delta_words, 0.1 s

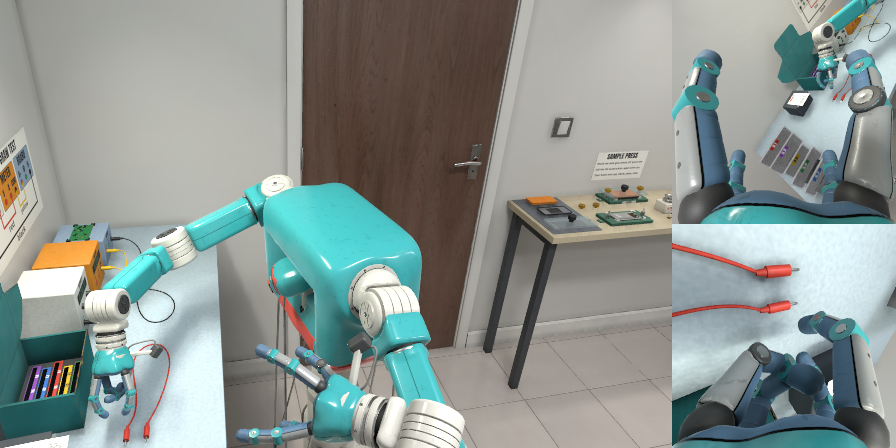R -424 851 767, 12 87 -48, -52 -35 -78, 0, tips 0 19 94, 26 0 123, 0 26 123, 19 0 71. L -60 519 504, -88 15 45, 43 -13 89, 126, tips 0 73 123, 73 0 123, 0 -73 123, -73 0 123. Base. Camera 914, 2 46 89, 100 -4 0

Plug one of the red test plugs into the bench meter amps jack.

R right 1 down 2 away 1 tipaway 0 open 1t500505492i500500499m500500500r498500509 L right 0 B500500500
